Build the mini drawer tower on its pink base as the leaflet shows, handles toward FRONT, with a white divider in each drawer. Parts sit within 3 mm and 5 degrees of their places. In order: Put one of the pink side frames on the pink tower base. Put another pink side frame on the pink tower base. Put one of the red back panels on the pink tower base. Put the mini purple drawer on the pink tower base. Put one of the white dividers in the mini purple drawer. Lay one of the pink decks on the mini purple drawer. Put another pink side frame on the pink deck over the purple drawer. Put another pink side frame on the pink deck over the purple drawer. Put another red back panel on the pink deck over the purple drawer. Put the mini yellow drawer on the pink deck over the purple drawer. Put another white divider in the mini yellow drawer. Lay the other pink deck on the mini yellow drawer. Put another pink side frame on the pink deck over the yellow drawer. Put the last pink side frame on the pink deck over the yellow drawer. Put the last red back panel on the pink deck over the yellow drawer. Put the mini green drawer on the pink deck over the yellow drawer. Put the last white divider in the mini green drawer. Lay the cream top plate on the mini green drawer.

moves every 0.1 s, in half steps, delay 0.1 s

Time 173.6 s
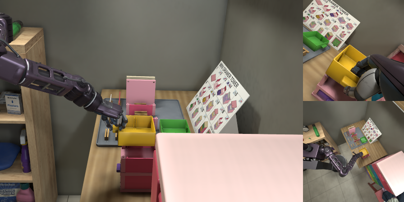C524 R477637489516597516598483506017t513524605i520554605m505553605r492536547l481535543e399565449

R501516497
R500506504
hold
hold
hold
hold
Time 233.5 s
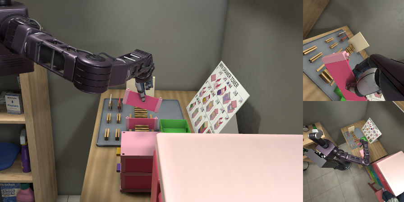C524 R499627528518598502492499600000t513532604i520544605m506544605r492535548l482534544e465574449

R500500359509498490500
R500500361507498486500
R500500359506498482500
R498502362501498478500e417468457
R498504366498498475500
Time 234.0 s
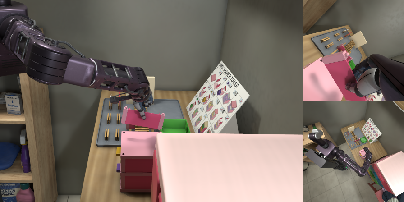C524 R500627492529595510490493599000t513532604i520544605m506544605r492535548l482534544e444562431

R498522392498498479500
R498540423498498486500
R501542461499498492500
R501532487
R501518502497500499500
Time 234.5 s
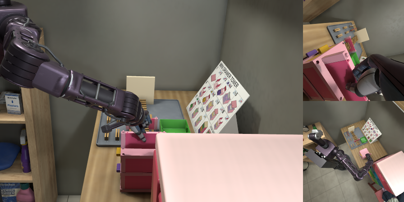C524 R500633471542590510488495599000t513532604i520544605m506544605r492535548l482534544e432561426

hold
R499500503
hold
hold
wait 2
R500498506
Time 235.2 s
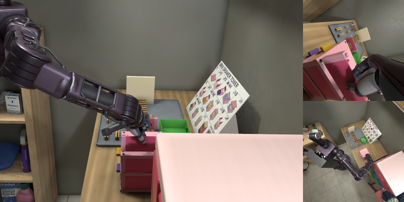C524 R500635470542590509488496599000t513532604i520544605m506544605r492535548l482534544e433562426

hold
hold
hold
R499506503
R500514504
R500514504
